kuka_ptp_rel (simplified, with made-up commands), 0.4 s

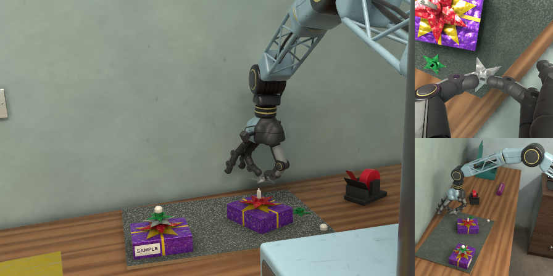R joints 8 64 10 58 -8 54 -32, 959 -34 89, 7 5 -100, 84 53 8, 12, tips 0 -21 158, 30 103 172, 0 15 161, -30 102 172. Torso joints 523. Camera -253 371 509, 95 -20 -23, -21 -98 -5

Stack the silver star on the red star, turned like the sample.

PTP_REL {A1 -1.95, A2 -3.15, A3 -3.65, A4 3.66, A5 3.41, A6 -1.21, A7 14.80}
GRIP(0.0)
